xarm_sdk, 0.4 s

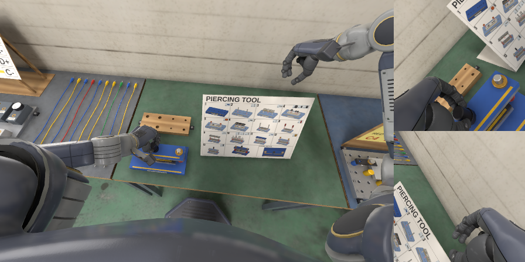R 513 -219 394, 0 0 -100, 87 50 0, 17, tips 15 31 125, 23 63 125, 6 63 125, -10 40 66, -21 39 60. L 328 214 155, 0 0 -100, -97 26 0, 17, tips 17 -30 125, 24 -62 125, 6 -62 125, -10 -40 61, -21 -39 55. Base. Head 8 62. Camera 97 9 764, 46 7 -88, 14 -99 0
right.set_servo_cartesian([513.4, -218.8, 394.2, -179.9, -0.2, 119.9])
right.set_gripper_position(151)
right.move_thumb(15.1, 31.0, 124.6)
right.move_index(23.5, 62.9, 125.5)
right.move_middle(6.4, 63.1, 124.9)
right.move_ring(-9.8, 40.4, 65.9)
right.move_little(-21.2, 38.9, 59.6)
left.set_servo_cartesian([328.1, 214.0, 154.9, 180.0, -0.3, -105.0])
left.set_gripper_position(153)
left.move_thumb(17.0, -29.7, 124.5)
left.move_index(23.6, -62.0, 125.5)
left.move_middle(6.1, -62.0, 125.5)
left.move_ring(-9.8, -39.8, 60.8)
left.move_little(-20.8, -39.1, 55.0)
base.move(0.0, 0.0, 0.0)
head.move(8.0, 61.9)

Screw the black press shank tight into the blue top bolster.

right.set_servo_cartesian([513.4, -218.7, 394.3, -179.9, -0.2, 119.9])
right.set_gripper_position(152)
right.move_thumb(15.2, 31.1, 124.8)
right.move_index(23.6, 62.3, 125.6)
right.move_middle(6.4, 63.3, 125.0)
right.move_ring(-10.2, 40.4, 65.8)
right.move_little(-21.0, 38.8, 60.0)
left.set_servo_cartesian([328.2, 214.0, 155.5, 180.0, -0.3, -102.4])
left.set_gripper_position(150)
left.move_thumb(16.9, -28.3, 124.6)
left.move_index(23.6, -63.3, 126.1)
left.move_middle(6.2, -63.1, 125.6)
left.move_little(-21.2, -39.2, 55.7)
